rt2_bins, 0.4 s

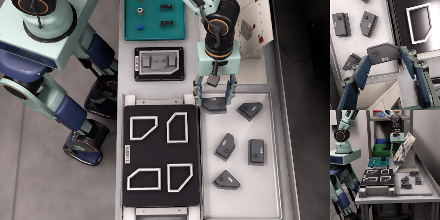R 530 -59 138, 11 -23 -97, -91 -42 -1, 64. Camera 571 -528 1229, -13 34 -93, 94 35 0

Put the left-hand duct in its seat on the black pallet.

0 122 119 131 128 128 71 155
